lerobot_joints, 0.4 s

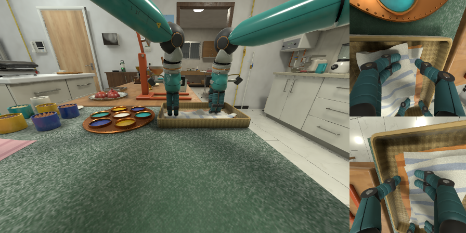R joints 105 50 -83 74 81 -69 -130, 666 -160 28, 27 -1 -96, -96 -1 -27, 27, tips 0 -23 145, 12 21 146, -12 21 146. L joints 124 30 -109 68 -80 57 64, 635 5 29, 25 -1 -97, 97 0 25, 28, tips 0 23 146, 12 -22 146, -12 -22 146. Torso joints 396. Base. Head 0 22. Camera 190 0 179, 93 0 -37, 0 -100 0
{"right_j1.pos": 105.5, "right_j2.pos": 49.7, "right_j3.pos": -82.6, "right_j4.pos": 74.1, "right_j5.pos": 80.5, "right_j6.pos": -69.2, "right_j7.pos": -129.6, "right_grip.pos": 21, "right_thumb_x.pos": 0.0, "right_thumb_y.pos": -22.9, "right_thumb_z.pos": 145.5, "right_index_x.pos": 11.5, "right_index_y.pos": 21.4, "right_index_z.pos": 146.2, "right_middle_x.pos": -11.5, "right_middle_y.pos": 21.2, "right_middle_z.pos": 146.2, "left_j1.pos": 124.5, "left_j2.pos": 29.7, "left_j3.pos": -109.5, "left_j4.pos": 68.5, "left_j5.pos": -79.6, "left_j6.pos": 57.0, "left_j7.pos": 63.7, "left_grip.pos": 22, "left_thumb_x.pos": 0.0, "left_thumb_y.pos": 23.4, "left_thumb_z.pos": 145.6, "left_index_x.pos": 11.5, "left_index_y.pos": -22.3, "left_index_z.pos": 146.2, "left_middle_x.pos": -11.5, "left_middle_y.pos": -21.6, "left_middle_z.pos": 146.5, "t1.pos": 395.7, "forward.pos": 0.0, "left.pos": 0.0, "turn_left.pos": 0.0, "pan.pos": -0.1, "tilt.pos": 22.0}

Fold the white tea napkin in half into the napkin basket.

{"right_j1.pos": 105.0, "right_j2.pos": 50.9, "right_j3.pos": -82.4, "right_j4.pos": 74.3, "right_j5.pos": 80.6, "right_j6.pos": -69.0, "right_j7.pos": -130.6, "right_grip.pos": 22, "right_thumb_x.pos": 0.0, "right_thumb_y.pos": -22.8, "right_thumb_z.pos": 145.5, "right_index_x.pos": 11.5, "right_index_y.pos": 22.5, "right_index_z.pos": 147.2, "right_middle_x.pos": -11.5, "right_middle_y.pos": 22.8, "right_middle_z.pos": 146.3, "left_j1.pos": 123.5, "left_j2.pos": 28.4, "left_j3.pos": -108.8, "left_j4.pos": 64.6, "left_j5.pos": -78.8, "left_j6.pos": 57.6, "left_j7.pos": 61.1, "left_grip.pos": 22, "left_thumb_x.pos": 0.0, "left_thumb_y.pos": 23.1, "left_thumb_z.pos": 145.6, "left_index_x.pos": 11.5, "left_index_y.pos": -22.7, "left_index_z.pos": 146.4, "left_middle_x.pos": -11.5, "left_middle_y.pos": -22.3, "left_middle_z.pos": 147.2, "t1.pos": 395.5, "forward.pos": 0.0, "left.pos": 0.0, "turn_left.pos": 0.0, "pan.pos": 0.0, "tilt.pos": 21.9}
